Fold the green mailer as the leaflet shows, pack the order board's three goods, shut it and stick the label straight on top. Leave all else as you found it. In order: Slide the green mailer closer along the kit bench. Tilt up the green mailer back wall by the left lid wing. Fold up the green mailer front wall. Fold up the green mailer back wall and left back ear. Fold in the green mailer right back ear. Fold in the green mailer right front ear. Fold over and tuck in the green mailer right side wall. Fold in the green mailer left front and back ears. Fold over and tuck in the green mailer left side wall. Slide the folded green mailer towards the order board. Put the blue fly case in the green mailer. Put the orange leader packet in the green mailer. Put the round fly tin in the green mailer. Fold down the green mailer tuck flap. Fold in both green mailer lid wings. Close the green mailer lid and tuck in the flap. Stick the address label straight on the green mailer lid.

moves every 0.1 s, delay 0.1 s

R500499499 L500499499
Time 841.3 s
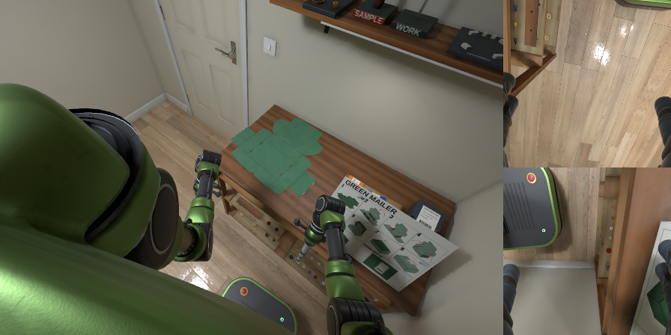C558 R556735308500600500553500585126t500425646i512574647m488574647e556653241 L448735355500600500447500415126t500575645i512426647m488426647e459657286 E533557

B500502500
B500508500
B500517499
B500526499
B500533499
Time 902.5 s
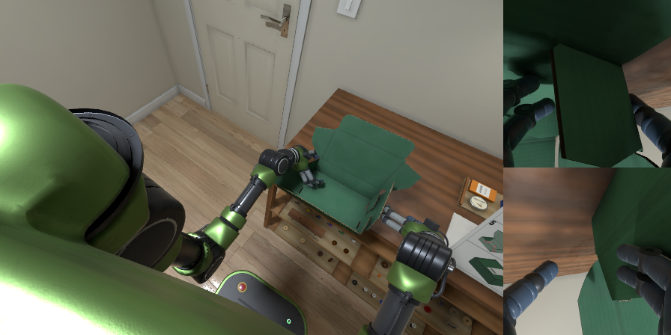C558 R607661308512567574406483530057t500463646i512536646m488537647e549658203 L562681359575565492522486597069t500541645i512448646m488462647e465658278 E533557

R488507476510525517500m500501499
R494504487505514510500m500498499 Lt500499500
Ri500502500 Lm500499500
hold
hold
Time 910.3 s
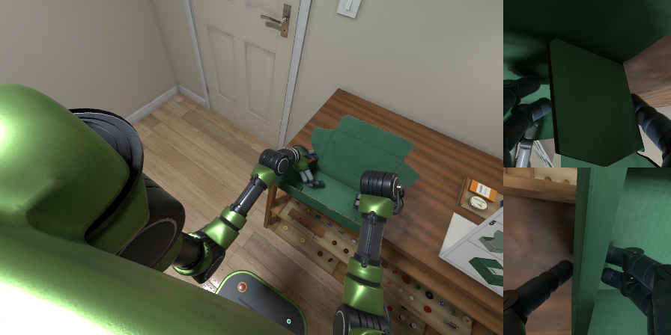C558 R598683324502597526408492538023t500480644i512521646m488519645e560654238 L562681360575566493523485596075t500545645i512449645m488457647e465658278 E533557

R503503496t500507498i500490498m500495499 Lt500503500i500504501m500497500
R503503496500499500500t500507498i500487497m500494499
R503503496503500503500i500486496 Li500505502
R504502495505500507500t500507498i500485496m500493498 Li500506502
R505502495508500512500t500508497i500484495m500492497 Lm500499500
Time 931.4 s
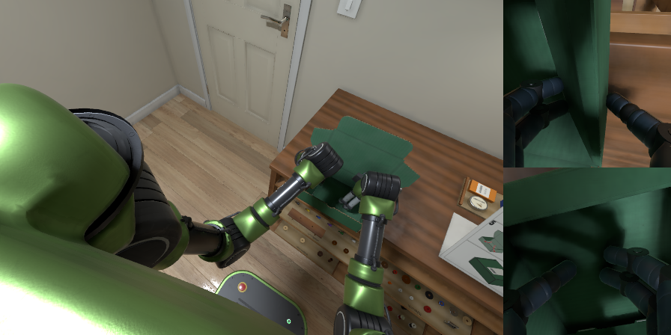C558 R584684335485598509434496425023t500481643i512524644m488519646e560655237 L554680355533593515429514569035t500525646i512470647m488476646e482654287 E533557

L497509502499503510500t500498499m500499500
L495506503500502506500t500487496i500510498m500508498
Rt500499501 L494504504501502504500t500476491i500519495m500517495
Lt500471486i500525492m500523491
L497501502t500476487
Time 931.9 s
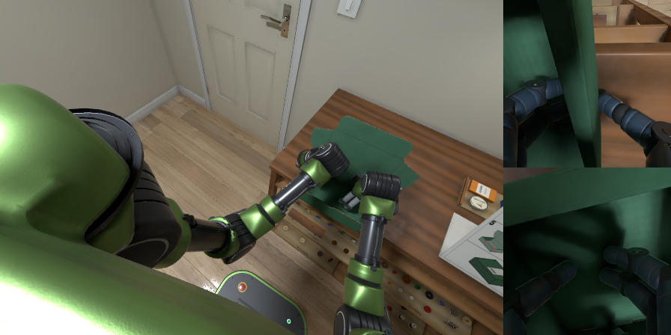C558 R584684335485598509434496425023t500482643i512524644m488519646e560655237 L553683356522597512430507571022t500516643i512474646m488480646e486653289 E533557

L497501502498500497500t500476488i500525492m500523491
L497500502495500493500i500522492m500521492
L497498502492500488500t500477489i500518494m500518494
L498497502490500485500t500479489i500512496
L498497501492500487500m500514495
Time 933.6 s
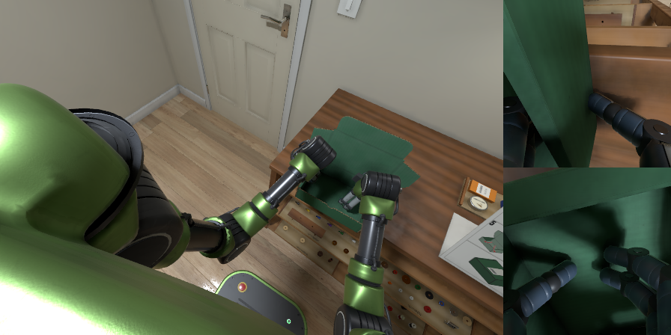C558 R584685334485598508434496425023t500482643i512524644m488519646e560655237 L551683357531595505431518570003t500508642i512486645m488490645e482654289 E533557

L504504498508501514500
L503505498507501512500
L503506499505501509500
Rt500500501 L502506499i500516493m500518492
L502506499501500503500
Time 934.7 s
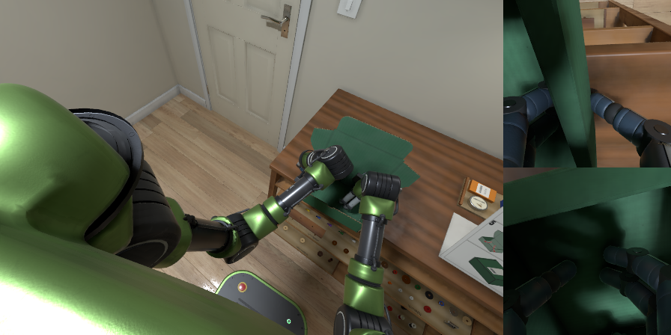C558 R585685335485598509434496425023t500481643i512523644m488519646e560655238 L552683357514598516430499571004t500510643i512486644m488491643e488652289 E533557

L501500500501500498500
L500496499505500493500t500501500i500498500m500498500
L499493499508501489500t500502500i500497500m500497500
L499493499508500490500t500508501i500493501m500492501
Rt500499501 Lt500511502i500494502m500492502
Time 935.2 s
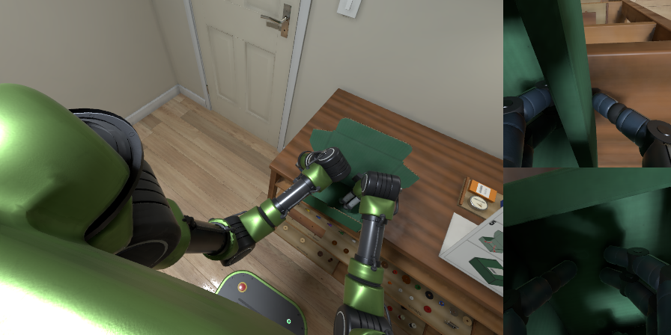C558 R584684335485598508434496425023t500482643i512524644m488519646e560655237 L552683356519596520430499571010t500513643i512484644m488488644e485653287 E533557

Ri500498501 L501498500502500497500t500508502i500497502m500493502
Li500499501m500495502
hold
hold
L500483500501500499500t500501500i500499500m500498500
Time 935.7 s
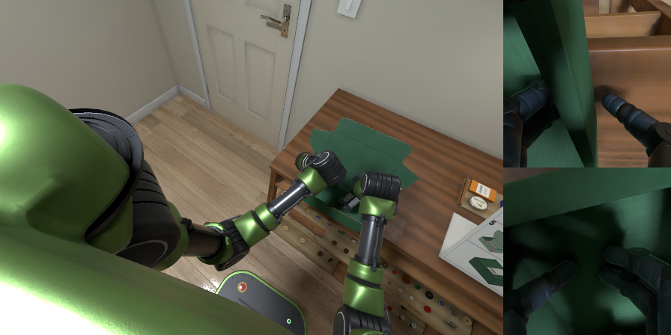C558 R584685335485598509434497425023t500482643i512524644m488519646e560655237 L552681356525594524430500572027t500523646i512478646m488479647e482654285 E533557

Ri500497502 L500466500502500498500
Rt500500501 L500452500502500497500
L500450499502502498500
L504463492502511500500
L508479484502522501500
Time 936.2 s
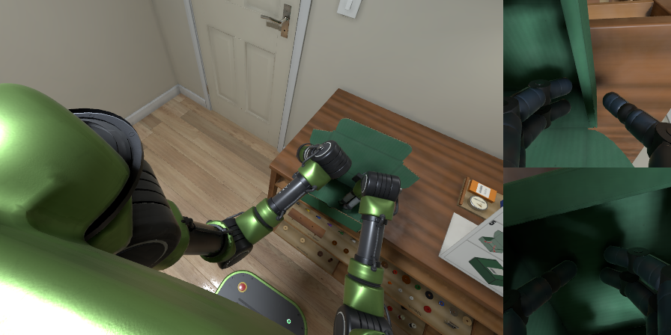C558 R584685335485598509434496425023t500482643i512524644m488519646e560655237 L552667356528593526431500572029t500524646i512477646m488477646e484654286 E533557

L510494479502527502500
L509502481502526502500
L507508487502518501500
L504514493
Rt500499501 L502515497
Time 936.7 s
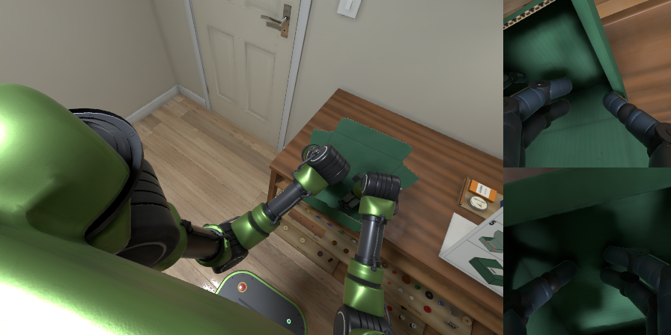C558 R584685335485598509434496425023t500482643i512524644m488519646e560655237 L555665349532593519456497590029t500524646i512477646m488477646e481655283 E533557

Ri500498502 L501514499
hold
L500506501t500501500
hold
Lt500503501
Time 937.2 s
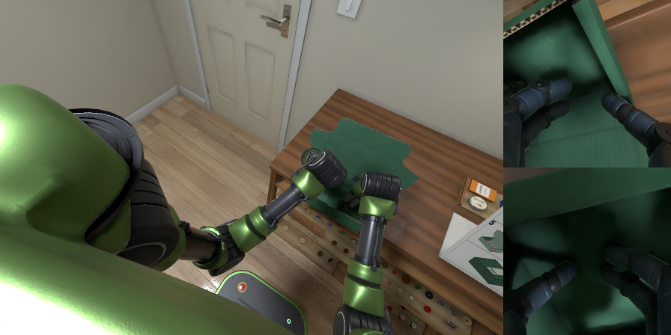C558 R584685335485598509434496425023t500482643i512524644m488519646e560655237 L555668349533592519458496591027t500522645i512477646m488477646e479656282 E533557

hold
Lt500504501
Lt500505501
hold
R498513498 L496495508499491500500t500506501
R498511498 L490484519497475499500
R498508499 L487482526497468498500t500507502
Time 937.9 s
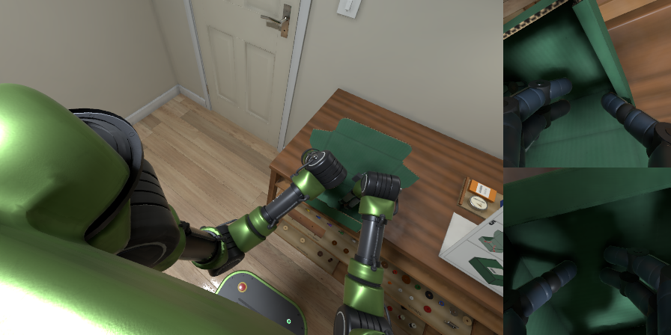C558 R584684335485598509434496425023t500482643i512524644m488519646e560655237 L555669349533593519457497590027t500522645i512477646m488477646e479656282 E533557

R498506499 L487491523498472499500
R498505499 L492512514498482500500t500503501
L497531506t500498499
R498505499t500498501m500501500 L499541502499496501500t500492499i500504500m500505500
Ri500499501m500502500 L499541500498499502500
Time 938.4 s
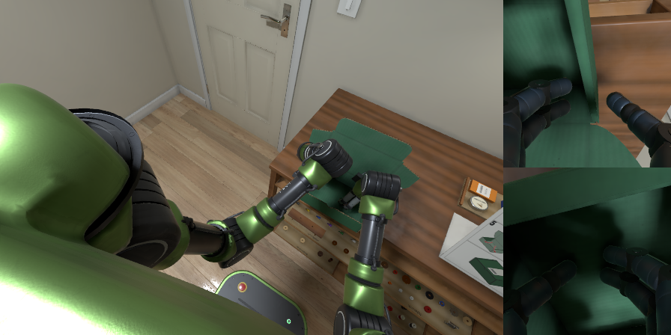C558 R584684334484598508434496425022t500481643i512523645m488519646e560655237 L551669356527593525431500572032t500527646i512477646m488477646e483654286 E533557

Rt500497501i500500501 L499531500t500494500i500504500m500505500
Rm500502501 L499519500t500495500i500504500m500505500
Rt500497502 L500509500499500501500t500495500i500504500m500505500
Lt500494500i500504500m500505500
Lt500495500i500504500m500505500
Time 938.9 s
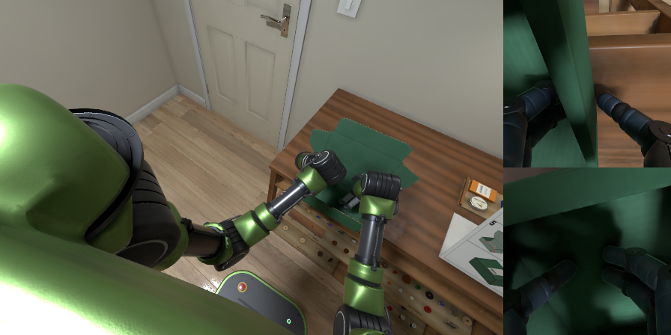C558 R584684334484598508434496425024t500481644i512523645m488521646e560655237 L551680356525594524430500572016t500517646i512483646m488484647e481654284 E533557

Rt500496501i500501501 Lt500494500i500504500m500505500
Lt500500499i500504500m500505500
Lt500500499i500499500m500505500
R501505503 L503500504m500505500
R505505508m500501500 L509500512500501500500t500493497i500505498m500504498
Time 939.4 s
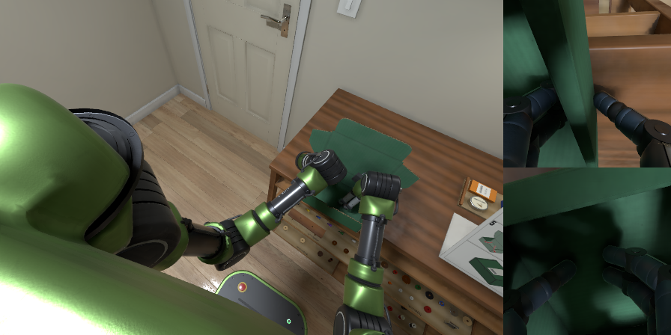C558 R584684334484598508434496425024t500481644i512523645m488522647e560655237 L551680356525594523430500572009t500514646i512486647m488491647e482654285 E533557

R511505516500501501500 L512500516t500481492i500515495m500512494
R518505523500502500500t500496502 L511500514t500472484i500522490m500520489
R523505529500502500500 L510499512t500470482i500522489m500522487
R526505533500502500500m500499500 L512499514500501500500m500521488
R528505534500503500500 L512499515t500472484i500523489
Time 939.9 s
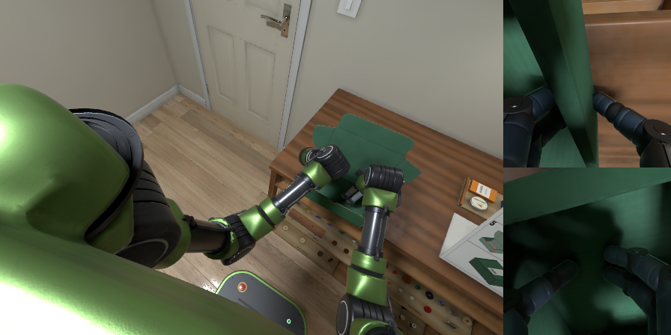C558 R588684340484598508433496426023t500483644i512524645m488523647e562652243 L555681361525594523431501572003t500511644i512488646m488493646e486653288 E533557

R529505535 L510499512t500473484i500524488
R529505534500503501500 L510499512501502500500
R527505533501503501500m500501500 L513499517
R525505529 L513499518i500528486
R522505525501502500500i500497501 L509499513
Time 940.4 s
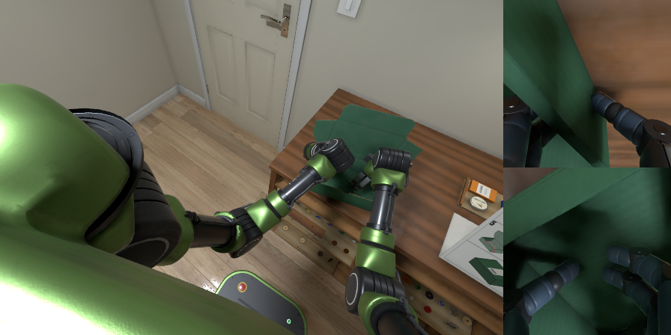C558 R599684354484598508431495428023t500484644i512527646m488522647e568645257 L560681367525594523431501572004t500511644i512485647m488494646e491650292 E533557

R516505518 L508499511500503500500
R510506510 L510499514
L512499517501504501500
R503506502 L511499515t500474485i500531484m500519489
L511499513
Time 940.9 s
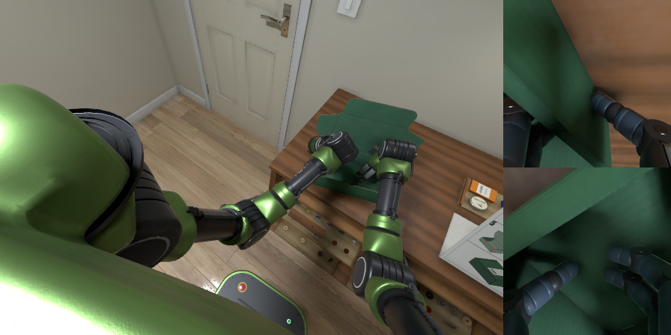C558 R604684361484598509430495429026t500482644i512527646m488523647e572641263 L564681373526594522431501573004t500511644i512484647m488494646e495647297 E533557

R500506499500500500500 L513499515501503500500
L514499516
L512499514
L512499512t500474486i500528486
L514499515500503500500
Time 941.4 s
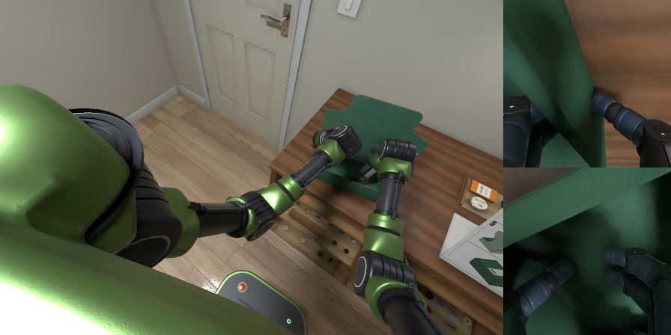C558 R605684361485598510429496430027t500478645i512523646m488523647e572640263 L569681379525594522433501574004t500511644i512486646m488494646e499643301 E533557

L514498514
L510499510
hold
hold
hold
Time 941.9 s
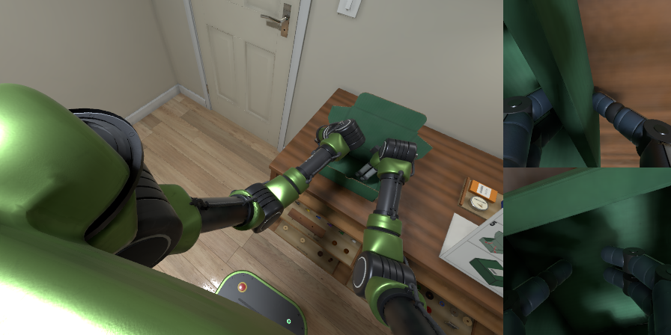C558 R605684361485598510429497429028t500477645i512521646m488523647e571641263 L572681384526594521434501575003t500511644i512488646m488493646e503639305 E533557

hold
R496497501498496501500 L499499500501497500500t500486494i500513494m500511495
R495484503498493501500t500499500i500503501m500501500 L497496500501494499500t500501500i500501500m500501500
R496464504t500498500i500503501m500502500 L496484500502494498500t500501500i500499500m500499500
R499443501t500497500m500503500 L496469499503496497500t500502500i500497500m500498500
R504434488i500502500m500502500 L497454498504498496500t500503500i500496500m500497500
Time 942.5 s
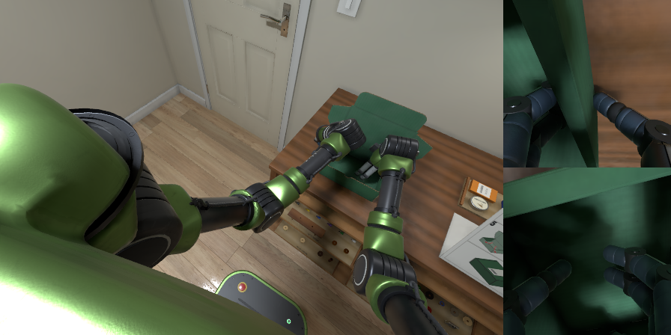C558 R604680362484598508433495426031t500476645i512524647m488523647e571639264 L572679384525594524431500573007t500514645i512487646m488492647e502639304 E533557

R509436476 L498447498504499496500t500508500i500492500m500489499
R510456476 L498458498t500511500i500492500m500485499
R507476484 Lt500507500m500489500
hold
R500497498
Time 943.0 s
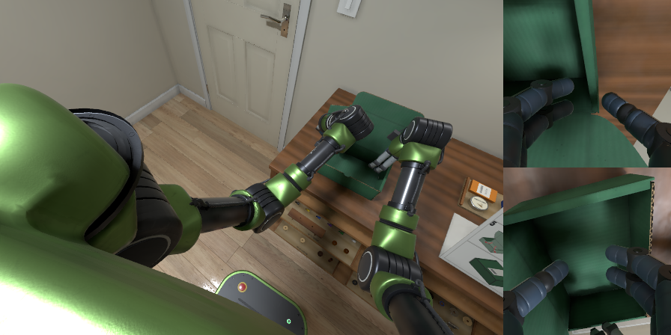C558 R607659356484598508434496425035t500474645i512526647m488525647e574638265 L571663384529591528430500571028t500524645i512478646m488478646e503639304 E533557

hold
hold
hold
hold
R499498498 L499498499
L498498498
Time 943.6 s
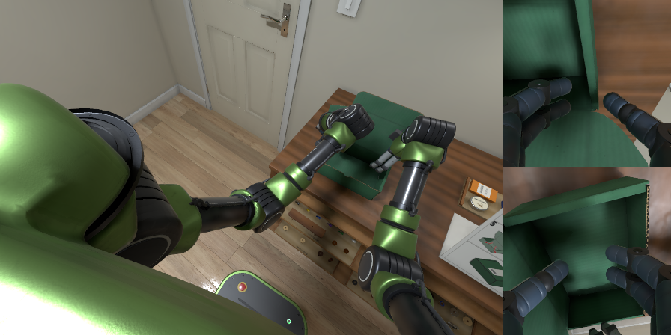C558 R607659356484598508434495425035t500474645i512526647m488525647e574638265 L571663384529591528430500571030t500524645i512477646m488477646e503639304 E533557

hold
hold
hold
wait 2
R499495499e501495501 L499496500e500495501
R499490499e501490501 L499490500e501490501
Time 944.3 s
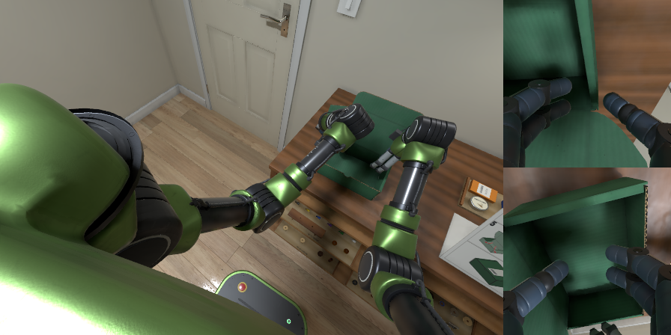C558 R606658355484598508434495425035t500474645i512526647m488525647e574638265 L571662383529591528430500571030t500524645i512477646m488477646e503639304 E533557

R499483499e501483501 L499483500e501483501
R499477499e501477501 L500477499e501477501
R500471499e501473501 L500471499e501473501
R500466500e502470503 L500466499e502471502
R500467500e502471502 L499467499e502471502
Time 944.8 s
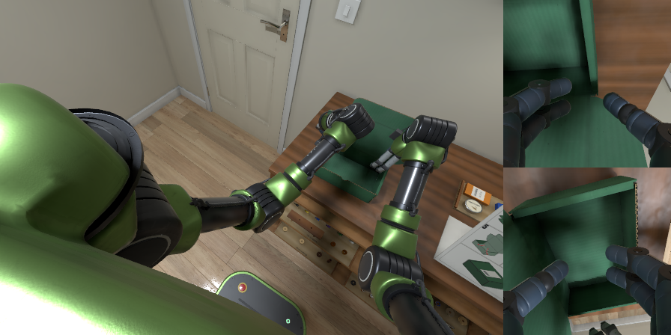C558 R606658355484598508434495425035t500474645i512526647m488525647e574639265 L571662384529591528430500571030t500524645i512477646m488477646e503640304 E533557

R499470499e501471502 L499469499e501472502
R499472499e501472501 L499471499e501472501
R499473499e501472500 L499473499e500472501
R499472499e501472501 L499472499e500472501
R499473499e501472500 L499473499e500472501
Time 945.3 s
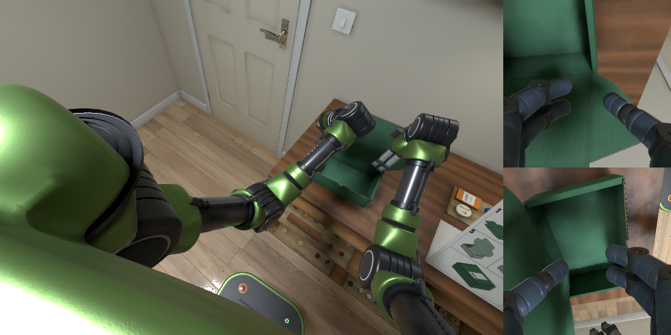C558 R606657355484598508434495425035t500474645i512526647m488525647e574639265 L571660383529591528430500571030t500524645i512477646m488477646e503640304 E533557

R499472499e501472501 L499472499e501471501
R499472499e501472500 L499473500e501471501
R499471499e501471501 L499472500e501471501
R499471499e501471501 L499471499e501471501
R499472499e501471501 L500471499e501471501
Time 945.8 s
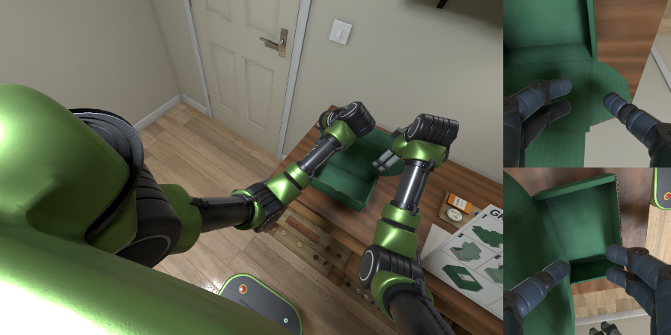C558 R606657355484598508434495425035t500474645i512526647m488525647e574639265 L571661384529592528430500571030t500524645i512477646m488477646e503640304 E533557

R500472499e501471501 L500472499e501471501
R500472499e501471501 L500472499e501471501
R500471499e501471501 L499471499e501471501
R499471499e501471501 L499471499e501471501
R499472499e501471501 L499472499e500471501
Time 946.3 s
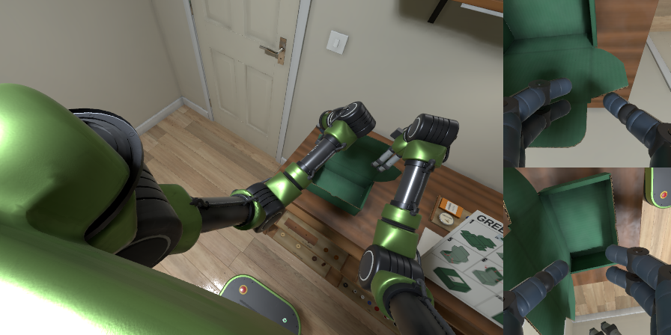C558 R607657355484598508434495425035t500474645i512526647m488525647e574639265 L571661383529591528430500571030t500524645i512477646m488477646e503640304 E533557

R499472499e501471501 L499472499e500471501
R499472499e501471501 L499472499e500471501
R499474499e501472500 L499474499e500472501
R499478499e500473499 L499478499e499473500
R499485499e500480499 L499484499e499480500
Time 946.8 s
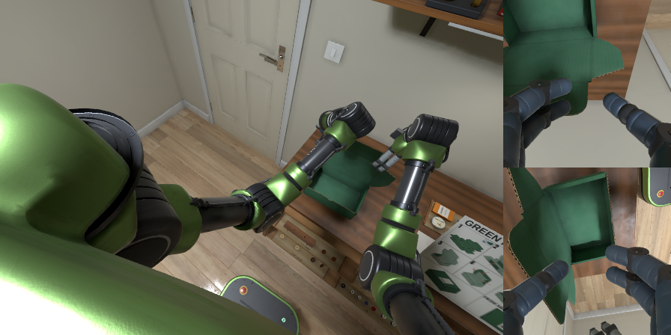C558 R606657355484598508434495425035t500474645i512526647m488525647e574639265 L571661383529591528430500571030t500524645i512477646m488477646e503640304 E533557

hold
hold
hold
hold
B500498503
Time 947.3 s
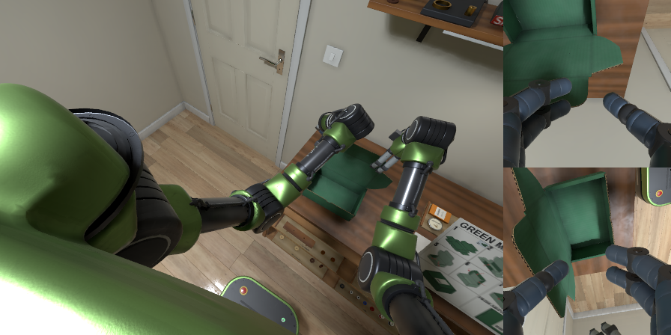C558 R606659355484598508434495425035t500474645i512526647m488525647e574638264 L571662383529591528430500571030t500524645i512477646m488477646e503639304 E533557

B499492509
B498484519
B497476529
B497468538
B496461545
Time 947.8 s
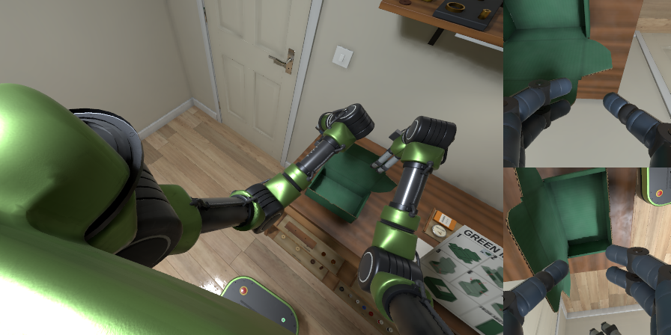C558 R607658355484598508434495425035t500474645i512526647m488525647e574638263 L571662383529591528430501571030t500524645i512477646m488477646e504639304 E533557

R502499498 B496455553
B496449561
B496444567
B496440571
B496437575
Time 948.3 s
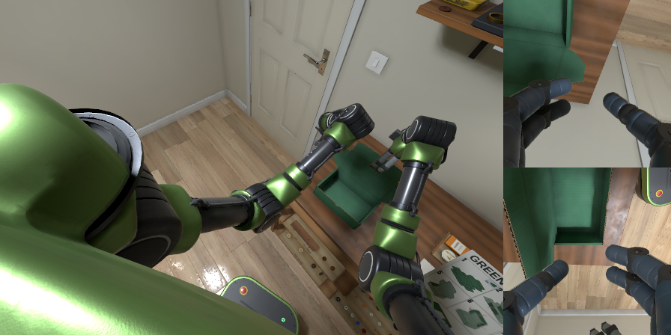C558 R607658355484598508434495425035t500474645i512526647m488525647e573638264 L571662383529591528430500571030t500524645i512477646m488477646e503639306 E533557

B496435578
B496433580
B496432580
B496433580
B497436577
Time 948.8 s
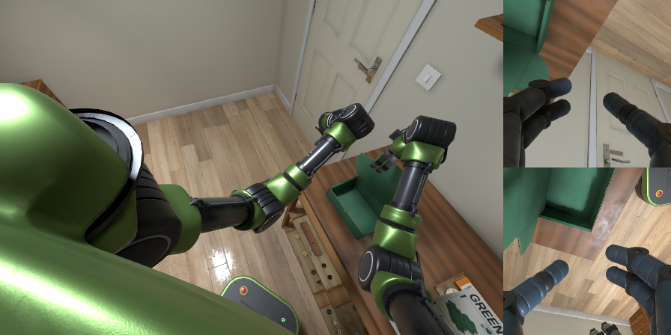C558 R607658356484598508434495425035t500474645i512526647m488525647e573638265 L571662384529591528430500571030t500524645i512477646m488477646e503639307 E533557

B497438574
B496441570
B496446565
B496452558
B496458551
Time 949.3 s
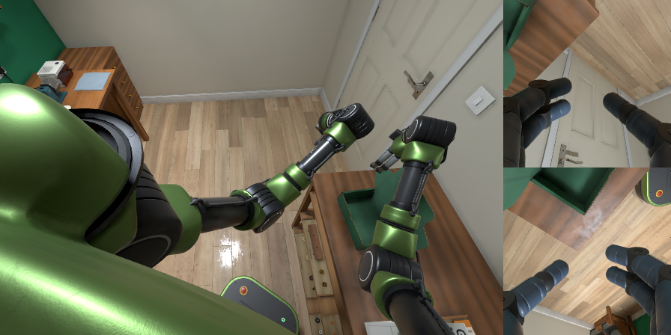C558 R606658356484598508434495425035t500474645i512526647m488525647e572638265 L571662384529591528430500571030t500524645i512477646m488477646e502639306 E533557

B496464543
B497471535
B498479525
B499487516
hold
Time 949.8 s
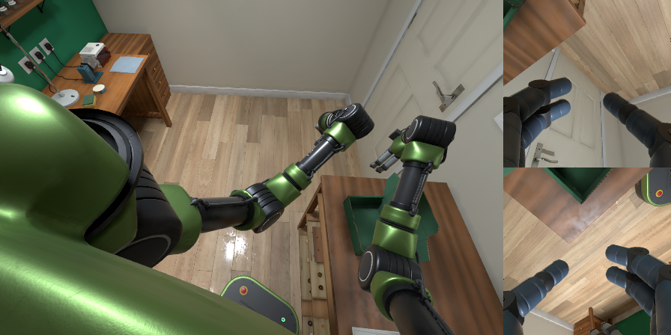C558 R606658356484598508434495425035t500474645i512526647m488525647e573638265 L570662384529591528430500571030t500524645i512477646m488477646e502639305 E533557

hold
hold
hold
hold
hold
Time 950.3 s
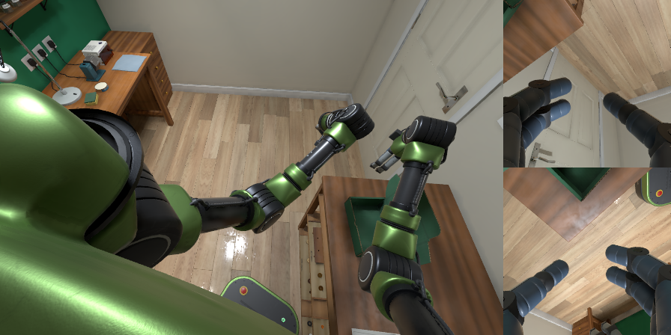C558 R607658355484598508434495425035t500474645i512526647m488525647e575638264 L571662383529591528430500571030t500524645i512477646m488477646e503639303 E533557

hold
hold
hold
hold
E493500
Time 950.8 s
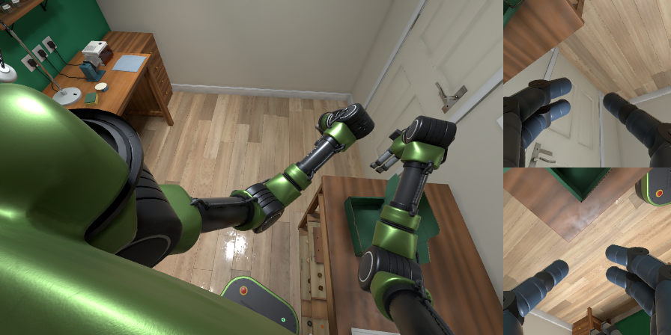C558 R606658355484598508434495425035t500474645i512526647m488525647e574638264 L571662383529591528430500571030t500524645i512477646m488477646e503639304 E533557

E474500
E444500
E411500
E381500
E360500
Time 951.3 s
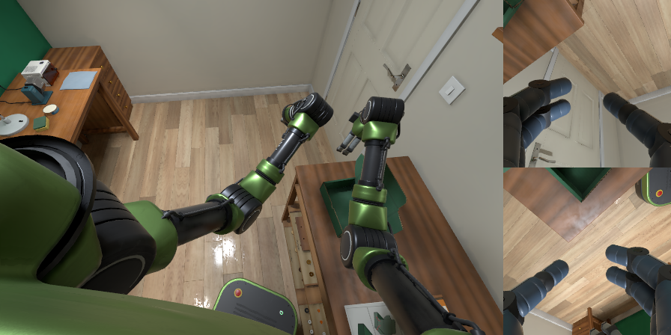C558 R572658378483598503455495411035t500474645i512526647m488525647e563638282 L530662396521591534414500551030t500524645i512477646m488477646e484639302 E518557

E349501
E348501
E359501
E380500
E410500
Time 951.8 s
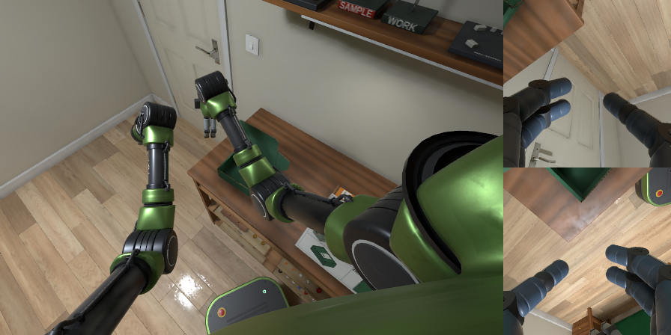C558 R446658386485598490531495405035t500474645i512526647m488525647e508638312 L404662369491591539403500476030t500524645i512477646m488477646e438639270 E473557

E445500
hold
hold
hold
hold
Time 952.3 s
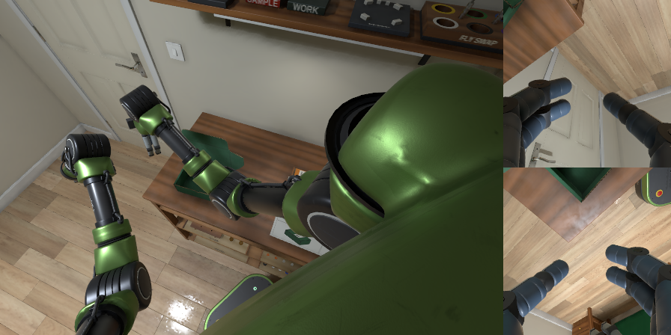C558 R409658368488598487553495416035t500474645i512526647m488525647e487638311 L372662341481591536412500452030t500524645i512477646m488477646e430639254 E459557

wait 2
R516498505498505501500t500496500i500503500m500504500
R532496511497511501500t500488500i500512500m500512500
R552495519495519502500t500483500i500517500m500517500
R565493524493524502500
R574494527492527503500
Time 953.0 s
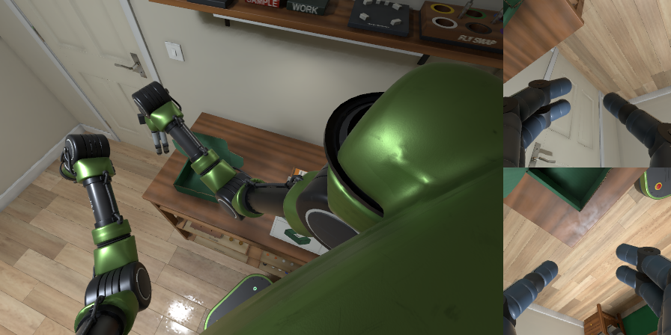C558 R419657372485598485542493410060t500460646i512538647m488538647e492640312 L372662341481591536412500452030t500524645i512477646m488477646e430639254 E459557

R577494527492528503500
R578496526492529503500
R578498525491530503500
R578501524490531502500
R579505523490531502500
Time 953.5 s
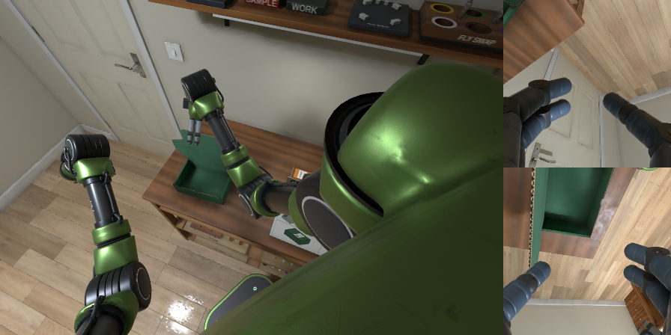C558 R449656383473595482504482402070t500456645i512543647m488543647e505645315 L372662341481591536412500452030t500524645i512477646m488477646e430639254 E459557

R579511521488532502500
R579516519487533502500
R577522516485533502500
R576527514485534502500
R575532511484534502500
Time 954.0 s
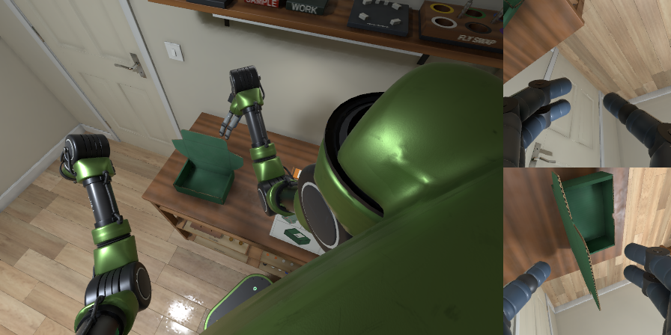C558 R480662392461590480462465414070t500456645i512543647m488543647e518647316 L372662341481591536412500452030t500524645i512477646m488477646e429639254 E459557

R573535509483534501500
R572538507482534501500
R571540507482534501500
R571541505482535500500
R570542504482535500500
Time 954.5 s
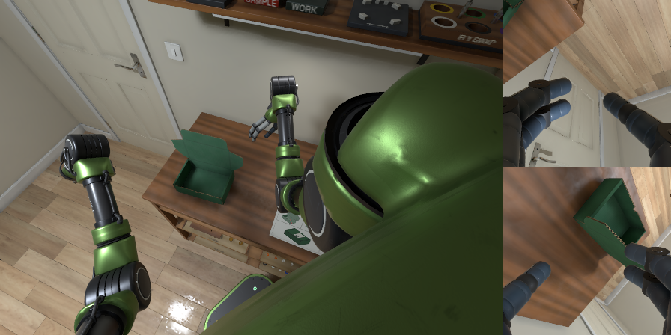C558 R509677397449584480431446452070t500456645i512543647m488543647e529648317 L372662341481591536412500452030t500524645i512477646m488477646e429639254 E459557

R569543502482536499500
R569543500482536498500
R568542498482537497500
R566541497482537497500
R563539495483537496500
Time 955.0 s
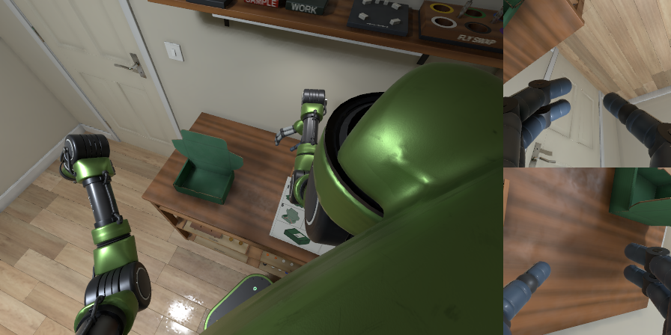C558 R537694399441580487419442506070t500456645i512543647m488543647e540646321 L372662341481591536412500452030t500524645i512477646m488477646e429639253 E459557

R561536494483537495500
R558533492483537493500
R556530490483538492500
R552527489484538491500
R550524488484537490500
